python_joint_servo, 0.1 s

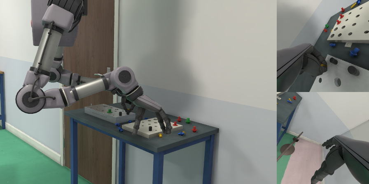R joints -25 12 134 0 -72 0, 335 -327 158, 1 -19 -98, 100 8 -1, 96, tips 15 -12 123, 26 105 124, 5 106 125, -16 106 122, -40 102 103. L joints -21 24 104 5 -43 11, 385 422 50, 6 18 -98, -100 0 -7, 2, tips 14 -39 124, 21 -55 125, 5 -57 124, -12 -43 56, -28 -41 51. Torso joints 615. Base. Camera 64 -1371 500, 20 96 -18, 98 -20 3
right.servo_j([-0.437, 0.208, 2.336, -0.003, -1.254, 0.003])
right.gripper.move(0.096)
right.move_thumb(0.015, -0.012, 0.123)
right.move_index(0.026, 0.105, 0.124)
right.move_middle(0.005, 0.106, 0.125)
right.move_ring(-0.016, 0.106, 0.122)
right.move_little(-0.040, 0.102, 0.103)
left.servo_j([-0.359, 0.411, 1.819, 0.083, -0.759, 0.194])
left.gripper.move(0.002)
left.move_thumb(0.014, -0.039, 0.124)
left.move_index(0.021, -0.055, 0.125)
left.move_middle(0.005, -0.057, 0.124)
left.move_ring(-0.012, -0.043, 0.056)
left.move_little(-0.028, -0.041, 0.051)
torso.move(0.615)
base.move(0.000, 0.000, 0.000)

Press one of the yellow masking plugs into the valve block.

right.servo_j([-0.439, 0.215, 2.341, 0.000, -1.258, 0.008])
left.servo_j([-0.358, 0.408, 1.802, 0.089, -0.752, 0.190])
left.gripper.move(0.000)
left.move_thumb(0.018, -0.056, 0.118)
left.move_index(0.020, -0.046, 0.121)
left.move_middle(0.005, -0.049, 0.120)
torso.move(0.614)
